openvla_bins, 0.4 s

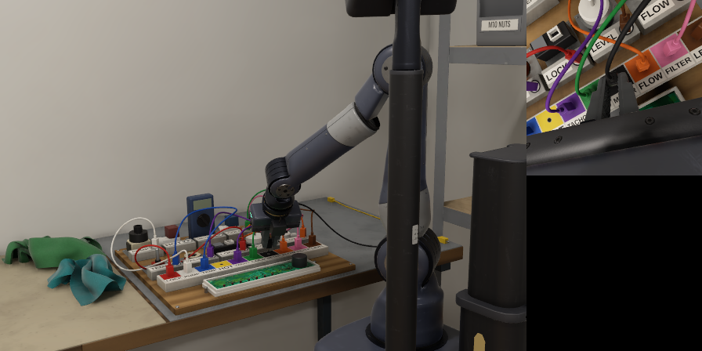R 15 156 1477, -12 68 72, 97 -8 23, 13. Base. Camera 547, -3 -98 -22

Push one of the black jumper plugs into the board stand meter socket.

128 138 131 128 128 128 0 128 128 128
